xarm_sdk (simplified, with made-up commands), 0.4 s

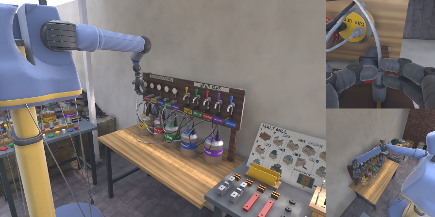R 857 260 360, 19 0 -98, -7 100 -1, 6, tips 0 -16 159, 15 9 161, -15 15 161. Base. Camera -212 -1355 845, 61 73 -31, 77 -64 2
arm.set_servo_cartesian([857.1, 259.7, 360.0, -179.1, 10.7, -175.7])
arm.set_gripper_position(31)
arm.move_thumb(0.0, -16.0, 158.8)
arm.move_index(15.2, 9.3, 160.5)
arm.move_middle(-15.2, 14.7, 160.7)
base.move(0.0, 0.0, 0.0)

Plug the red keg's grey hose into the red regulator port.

arm.set_servo_cartesian([868.0, 260.4, 359.5, -179.2, 10.5, -175.8])
arm.set_gripper_position(0)
arm.move_thumb(0.0, 2.9, 146.4)
arm.move_index(15.2, -5.4, 151.0)
arm.move_middle(-15.2, -2.8, 151.7)
base.move(0.1, 0.0, 0.0)
